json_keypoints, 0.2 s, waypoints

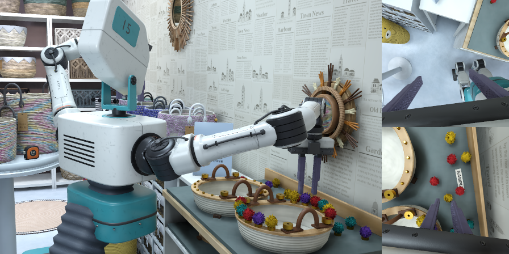R 498 -395 904, -1 1 -100, 71 -70 -1, 30. L 327 296 1156, 0 0 -100, 0 -100 0, 128. Base. Camera -646 -1027 1274, 70 70 -14, 71 -70 2
{"right": {"points": [499.4, -396.4, 1023.6, 480.5, -377.7, 903.9, 516.5, -413.0, 903.3]}, "left": {"points": [327.0, 295.6, 1275.8, 327.1, 221.6, 1155.8, 327.1, 369.6, 1155.8]}, "base": [0.0, 0.0, 0.000]}

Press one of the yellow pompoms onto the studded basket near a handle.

{"right": {"points": [504.5, -400.0, 1014.6, 486.9, -382.1, 894.6, 521.7, -418.6, 894.6]}, "left": {"points": [326.8, 295.9, 1276.0, 326.8, 221.8, 1156.0, 326.8, 369.8, 1155.9]}}
